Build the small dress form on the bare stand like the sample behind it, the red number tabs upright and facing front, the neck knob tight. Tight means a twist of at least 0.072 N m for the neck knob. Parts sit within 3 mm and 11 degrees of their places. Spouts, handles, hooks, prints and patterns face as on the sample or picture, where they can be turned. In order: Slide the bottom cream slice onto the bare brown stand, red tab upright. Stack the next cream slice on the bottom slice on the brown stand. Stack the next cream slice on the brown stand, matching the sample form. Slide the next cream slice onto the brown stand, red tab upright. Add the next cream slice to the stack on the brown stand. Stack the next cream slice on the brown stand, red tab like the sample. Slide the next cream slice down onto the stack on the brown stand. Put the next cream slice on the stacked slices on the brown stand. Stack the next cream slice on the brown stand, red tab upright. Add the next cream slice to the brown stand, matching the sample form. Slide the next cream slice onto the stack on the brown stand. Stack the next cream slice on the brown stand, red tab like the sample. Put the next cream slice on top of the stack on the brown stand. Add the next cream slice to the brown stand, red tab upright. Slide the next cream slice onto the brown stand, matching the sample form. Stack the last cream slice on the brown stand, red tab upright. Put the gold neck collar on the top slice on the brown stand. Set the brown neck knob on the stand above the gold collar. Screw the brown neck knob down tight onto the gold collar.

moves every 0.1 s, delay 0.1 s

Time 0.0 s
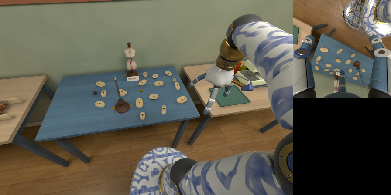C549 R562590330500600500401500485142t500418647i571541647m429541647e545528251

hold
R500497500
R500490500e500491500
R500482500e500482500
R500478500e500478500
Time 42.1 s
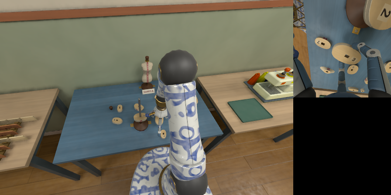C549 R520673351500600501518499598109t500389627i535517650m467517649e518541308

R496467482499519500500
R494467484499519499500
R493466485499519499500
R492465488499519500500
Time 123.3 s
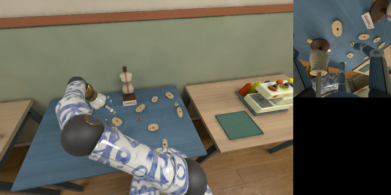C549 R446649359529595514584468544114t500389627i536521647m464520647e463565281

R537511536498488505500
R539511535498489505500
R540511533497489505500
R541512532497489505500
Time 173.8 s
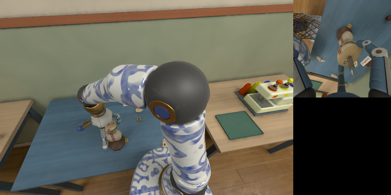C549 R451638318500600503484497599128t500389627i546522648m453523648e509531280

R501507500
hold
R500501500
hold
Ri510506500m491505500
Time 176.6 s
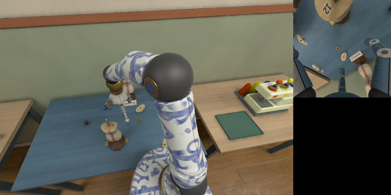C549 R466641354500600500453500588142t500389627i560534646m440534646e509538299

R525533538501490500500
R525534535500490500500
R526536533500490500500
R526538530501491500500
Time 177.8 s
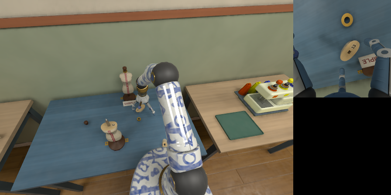C549 R493683385500600500426500567142t500389627i560534646m440534646e514564331

hold
hold
R500500500
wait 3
R500510500
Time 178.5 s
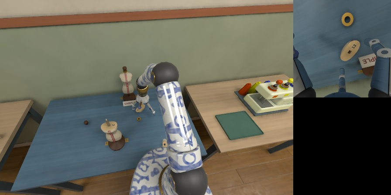C549 R493683385500600500426500567142t500389627i560534646m440534646e514564331

R501520500
R501520500
R500514501
R500507500
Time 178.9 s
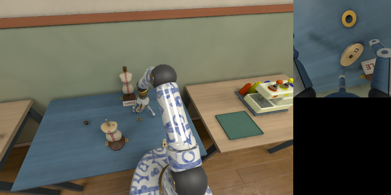C549 R493691386500600500426500567142t500389627i560534646m440534646e513569334

hold
hold
hold
R500500500i492496501m508496501
Ri488493502m513493502
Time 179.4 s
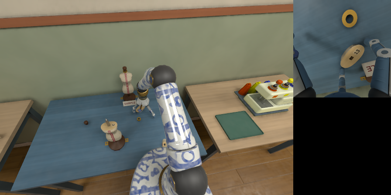C549 R493692386500600500426500567142t500389627i560534646m440534646e513570334

Ri488493501
Ri488493501m512493501
Ri487494500m513494500
Ri487496500
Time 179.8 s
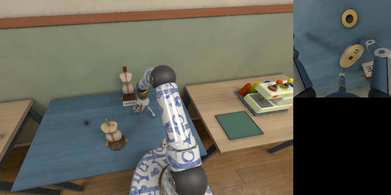C549 R493692386500600500426500567137t500389627i552527648m448528648e513570334

Ri488498500m512497500
Rm512499500
hold
hold
R499489498500497500500
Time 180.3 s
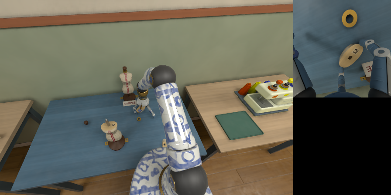C549 R493692386500600500426500567135t500389627i552526647m449526648e513570334

R498478495500494500500
R497473492500489500500
R495473489500484500500
R494474488500482500500
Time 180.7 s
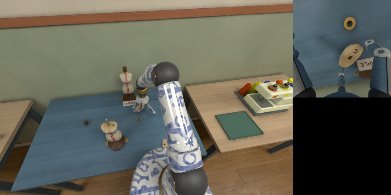C549 R491681382500600500416500554135t500389627i552526647m449526648e515562329

R493474487500481500500
R493474486499481500500
R493474486499481499500
R493475486500482499500
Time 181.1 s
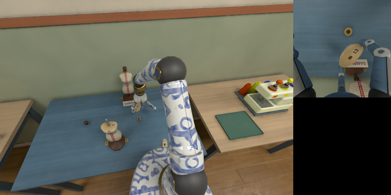C549 R488670376500600500404500528135t500389627i552526647m449526648e518553323

R492476486500482500500
R492476485499482500500
R492476486499482500500
R492476485499481500500
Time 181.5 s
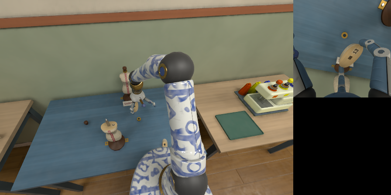C549 R485659370501600500400501500135t500389627i552526647m449526648e520547316

R492475486500481500500
R492476486500482500500
R491476485499482500500
R491476486499482500500
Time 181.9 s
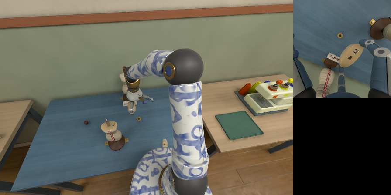C549 R481648364500600500404501472135t500389627i552526647m449526648e522541309

R491476486500482500500
R491476486500482500500
R490476486499482500500
R490476486499481500500
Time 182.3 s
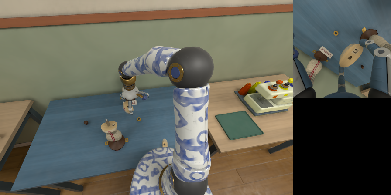C549 R477638357500600501415501447135t500389627i552526647m449526648e523537303

R490477486500481500500
R489477486500482500500
R489476486500482500500
R489477486500482499500
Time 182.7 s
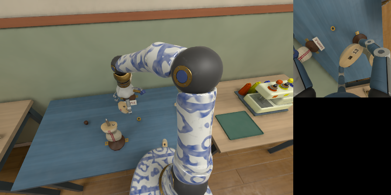C549 R472627351500600501434501425135t500389627i552526647m449526648e524534296

R488477486500482499500
R486478487499481500500
R485479486499481500500
R484480485500481500500
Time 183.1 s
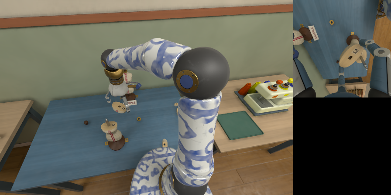C549 R466618345501600501458501409135t500389627i552526647m449526648e523532292

R483482485500482500500
R481485484500482500500
R479489483499482500500
R478494481499481500500
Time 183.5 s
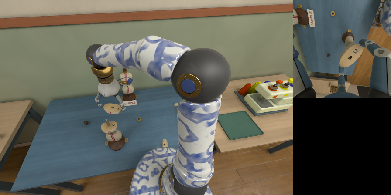C549 R458611338501600501485501401135t500389627i552526647m449526648e522532290

R479498481500482501500
R480501480500482501500
R481504479500483500500
R482506480500488500500
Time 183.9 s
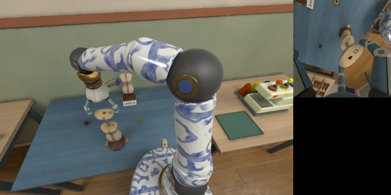C549 R449611329500600502513502401135t500389627i552526647m449526648e519532291

R485505483500494500500
R492503490
hold
R500500500499500501500
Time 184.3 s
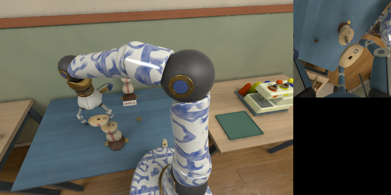C549 R445613324500600502518502402135t500389627i552526647m449526648e517533292

hold
hold
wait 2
R506501508499500499500
R510502515497500499500
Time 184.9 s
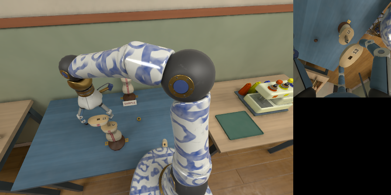C549 R445613325500600501518501402135t500389627i552526647m449526648e518533292

R510505515496500499500
R509507512
R505508507499500500500
R502509503
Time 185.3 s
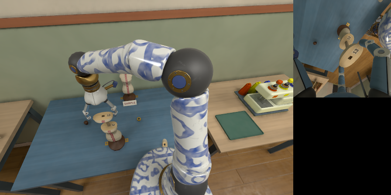C549 R449616331501600497518497402135t500389627i552526647m449526648e518534296

R501509501
R500509500
R500508499
R500506500
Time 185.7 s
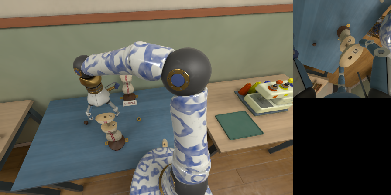C549 R449620331501600496518496402135t500389627i552526647m449526648e518535297

R500503500
hold
hold
R500502500
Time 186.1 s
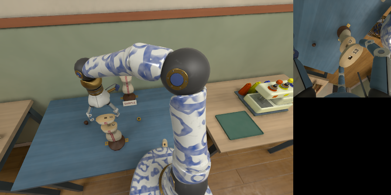C549 R449621331501600496518496402135t500389627i552526647m449526648e518535298

R501505500
R501505500
R500503500
R500502500
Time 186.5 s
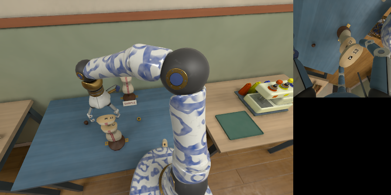C549 R449623331501600496518496402135t500389627i551526647m449526648e518535298

R500502500
hold
hold
hold
R500510500
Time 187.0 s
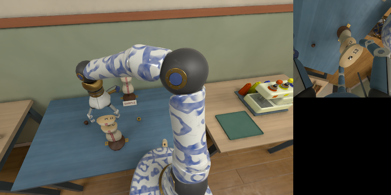C549 R449623331501600496518496402135t500389627i551526647m449526648e518536298

R500521500
R500526500
R500524500
R501518500
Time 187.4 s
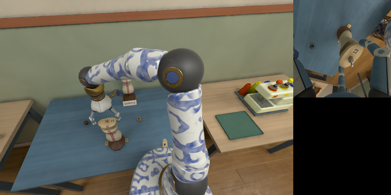C549 R449632331501600496518496402136t500389627i552526647m449526648e516538302

R500512500
R500505500
hold
hold
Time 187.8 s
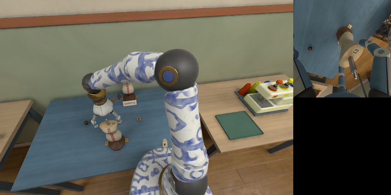C549 R449637331501600496518496402135t500389627i552526647m449527648e515539304

Ri507504500m493504500
Ri510506499m490506499
Ri512507498m488507498
Ri509506498m491506498
Ri502503499m497503499
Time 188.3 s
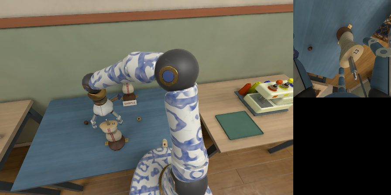C549 R449637331501600496518496402142t500389627i562533646m438533646e515539303

Ri498501500m501501500
Rm503500501
Ri498500501
hold
Rm501500500
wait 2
R498491510
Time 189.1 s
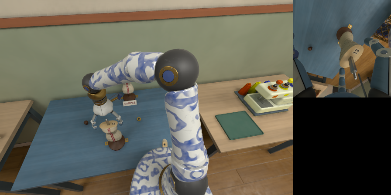C549 R449637331501600496518496402142t500389627i560534647m440534647e515539303

R497483521500501500500
R501485527500506500500
R506493527500512500500
R513500521500516500500
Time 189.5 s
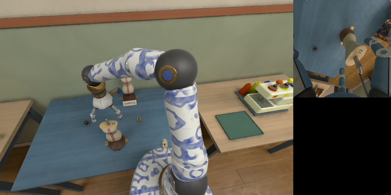C549 R449631340501600496512496401142t500389627i560534647m440534647e516540306

R519505515500518500500
R523507511500519500500
R523508509501519500500
R523509508501519499500
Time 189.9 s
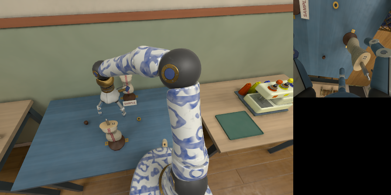C549 R458634347500600496484496401142t500389627i560534647m440534647e519539305

R523509507500518499500
R523510507500519500500
R523510507500519500500
R523510507500519500500
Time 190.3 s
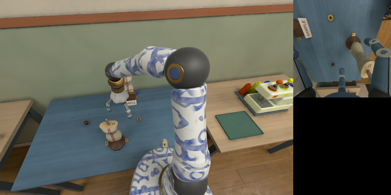C549 R468638350499600497457497410142t500389627i560534647m440534647e522537303

R523511507501519500500
R523511506500519499500
R523510506500519499500
R522510507500518500500
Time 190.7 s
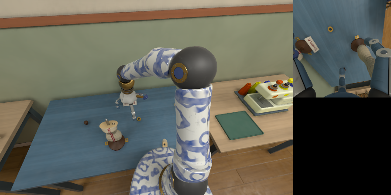C549 R478643353498600497432497426142t500389627i560534647m440534647e525537303

R522511506500518500500
R523511506501519499500
R523511506501519499500
R522511505500518500500
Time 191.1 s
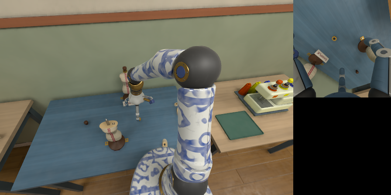C549 R488648355498600499414498449142t500389627i560534647m440534647e526537303

R522511505500518500500
R523511506500519499500
R523511506500519499500
R522511506500519500500
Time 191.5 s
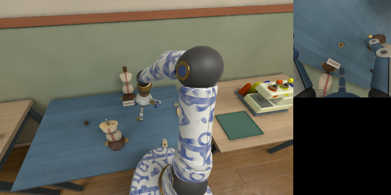C549 R498653358498600499403498475142t500389627i560534647m440534647e528537304

R522511506500519500500
R523511506500519499500
R523511506500519499500
R522511506501518500500
